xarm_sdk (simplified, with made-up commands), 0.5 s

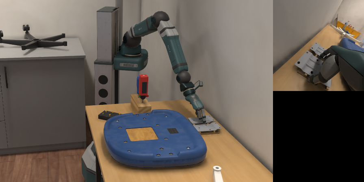R 507 -498 23, 27 8 -96, 33 -94 1, 46, tips 15 5 124, 15 88 126, 7 44 74. Base. Camera 394 -2229 787, -12 93 -34, 99 14 3
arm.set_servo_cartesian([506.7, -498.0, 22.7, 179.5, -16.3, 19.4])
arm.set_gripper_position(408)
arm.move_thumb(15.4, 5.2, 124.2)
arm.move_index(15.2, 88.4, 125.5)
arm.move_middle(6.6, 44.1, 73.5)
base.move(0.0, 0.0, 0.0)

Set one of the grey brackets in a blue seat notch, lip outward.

arm.set_servo_cartesian([506.6, -498.0, 34.5, 179.5, -16.2, 19.4])
arm.set_gripper_position(271)
arm.move_thumb(16.2, 18.2, 124.5)
arm.move_index(16.2, 74.4, 125.5)
arm.move_middle(6.6, 44.1, 67.6)
